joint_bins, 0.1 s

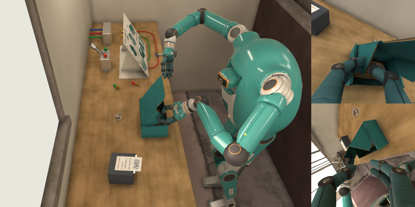R joints 53 82 -44 118 -62 43 -22, 438 -153 211, 21 76 -61, -46 -47 -75, 32, tips 0 -25 145, 12 24 146, -12 24 147. L joints 56 55 -58 130 -159 71 8, 490 98 132, 74 -27 -62, 0 -91 41, 0, tips 0 9 145, 12 -3 145, -12 -8 147. Torso joints 476. Base. Camera 642 1109 1129, -9 -74 -66, -99 10 2

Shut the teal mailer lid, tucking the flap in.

126 121 131 117 142 136 123 66 128 128 128 128 128 128 128 128 128 128 128 128 128 128 128 128 0 128 128 128 128 128 128 128 128 128 128 128 128 128
